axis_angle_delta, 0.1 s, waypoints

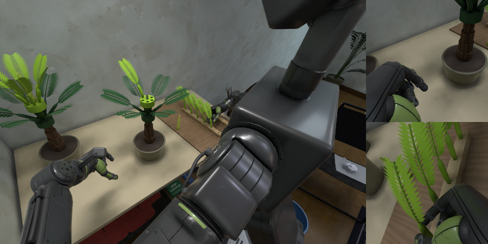R 322 -355 73, -27 90 -35, 91 11 -41, 6, tips 15 31 124, 16 60 126, 6 44 69, -9 40 61, -21 40 55. L 395 252 208, -23 -44 -87, -88 47 -1, 40, tips 15 -9 124, 15 -85 125, 7 -43 74, -10 -40 66, -21 -39 59. Base. Camera 28 416 745, 40 -64 -66, -80 -60 9

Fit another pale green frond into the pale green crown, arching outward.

right position: 0.0 -0.1 0.0; gripper: 0.5; thumb: 0.0 0.1 0.0; index: -0.1 0.3 0.0; middle: 0.0 0.0 0.2; ring: 0.0 0.0 0.2; little: 0.0 0.0 0.2
left position: 0.1 0.0 0.0; rotation: 0.33 0.43 -0.84 0.6; gripper: 4.0; thumb: 0.0 0.1 0.0; index: 0.0 0.0 0.0; middle: 0.0 0.0 0.0; ring: 0.0 0.0 0.0; little: 0.0 0.0 0.0
base: 0.0 0.0 0.0
